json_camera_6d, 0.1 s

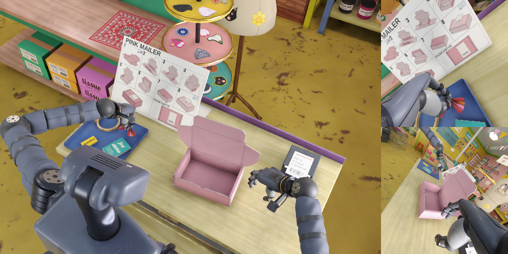R 231 214 1346, -11 53 84, -59 -72 37, 46, tips 15 17 124, 24 77 125, 6 78 125, -10 40 66, -22 39 59. L -254 -9 1668, -1 65 76, -46 67 -58, 0, tips 14 -33 125, 24 -46 124, 7 -48 126, -10 -41 57, -22 -41 51. Base. Camera 2190, 1 -64 -76
{"right": {"position": [0.231, 0.214, 1.346], "rotation": [-0.800, 0.454, -0.392, -0.589, -0.719, 0.369], "gripper": 0.046, "thumb": [0.015, 0.017, 0.124], "index": [0.024, 0.077, 0.125], "middle": [0.006, 0.078, 0.125], "ring": [-0.010, 0.040, 0.066], "little": [-0.022, 0.039, 0.059]}, "left": {"position": [-0.254, -0.009, 1.668], "rotation": [0.886, 0.361, -0.290, -0.464, 0.673, -0.576], "gripper": 0.000, "thumb": [0.014, -0.033, 0.125], "index": [0.024, -0.046, 0.124], "middle": [0.007, -0.048, 0.126], "ring": [-0.010, -0.041, 0.057], "little": [-0.022, -0.041, 0.051]}, "base": [0.000, 0.000, 0.000]}

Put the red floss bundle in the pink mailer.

{"right": {"position": [0.231, 0.214, 1.346], "rotation": [-0.800, 0.454, -0.393, -0.589, -0.719, 0.369], "gripper": 0.046, "thumb": [0.015, 0.017, 0.124], "index": [0.023, 0.077, 0.125], "middle": [0.006, 0.078, 0.125], "ring": [-0.010, 0.040, 0.066], "little": [-0.022, 0.039, 0.059]}, "left": {"position": [-0.254, -0.009, 1.669], "rotation": [0.886, 0.361, -0.291, -0.464, 0.673, -0.576], "gripper": 0.000, "thumb": [0.016, -0.047, 0.121], "index": [0.021, -0.041, 0.122], "middle": [0.006, -0.042, 0.122], "ring": [-0.010, -0.042, 0.056], "little": [-0.021, -0.041, 0.051]}, "base": [0.000, 0.000, 0.000]}
